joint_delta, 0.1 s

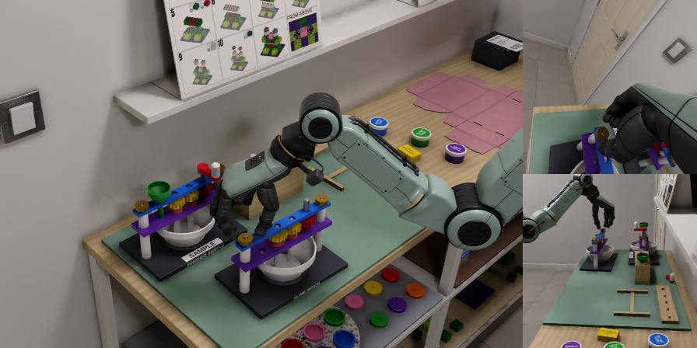R joints -24 22 107 4 -92 -5, 612 272 181, 0 0 -100, 86 50 0, 34, tips 19 30 148, 31 83 150, 8 83 150, -13 49 79. Torso joints 723. Base. Camera 114 1134 1000, 39 -72 -57, -87 -49 3

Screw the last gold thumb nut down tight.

R499496502499507500501t500500500i500500500m500500500r500500500 B500500500
